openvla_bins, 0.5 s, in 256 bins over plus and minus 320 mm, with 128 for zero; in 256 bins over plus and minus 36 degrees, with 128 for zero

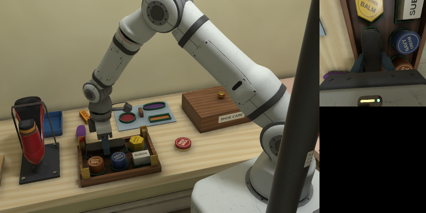R -184 135 1148, 2 84 54, 25 52 -82, 44. Base. Camera 769, -2 -84 -54

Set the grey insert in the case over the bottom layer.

128 128 128 128 128 128 133 128 128 128
